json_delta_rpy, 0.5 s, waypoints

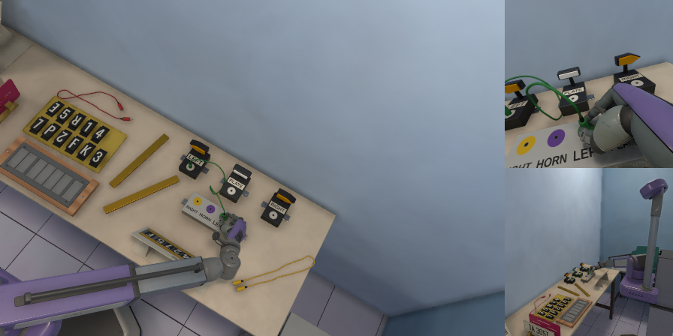R 663 -330 56, 33 69 -64, 91 -42 1, 0, tips 15 38 122, 16 62 122, 7 32 70, -7 29 64, -17 31 57. Camera 186 -455 1504, 43 8 -90, 48 -86 15

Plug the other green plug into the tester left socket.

{"arm": {"position": {"x": -5.6, "y": -11.9, "z": 15.9}, "rotation": {"roll": -0.1, "pitch": 0.0, "yaw": 0.0}, "grip": 0.05, "thumb": {"thumb_x": -0.6, "thumb_y": -8.3, "thumb_z": 0.0}, "index": {"index_x": -0.1, "index_y": 7.7, "index_z": 0.2}, "middle": {"middle_x": 0.0, "middle_y": 0.5, "middle_z": 4.5}, "ring": {"ring_x": 0.0, "ring_y": -0.6, "ring_z": 3.0}, "little": {"little_x": 0.2, "little_y": 0.0, "little_z": 1.3}}}
